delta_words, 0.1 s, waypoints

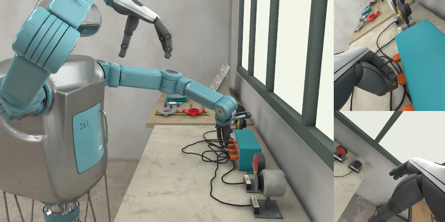R -55 55 825, 0 100 0, 97 0 -23, 96, tips 15 -12 123, 21 106 124, 4 106 125. L 239 478 1320, 14 99 3, 19 0 -98, 1, tips 15 -38 124, 21 -54 125, 4 -55 127. Base. Camera 533, 0 24 97, 100 2 0

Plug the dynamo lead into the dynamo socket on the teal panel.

R right 0 tipaway 0 L near 1 tipaway 0 close 1t501497499i500501499m500504497 B500500500
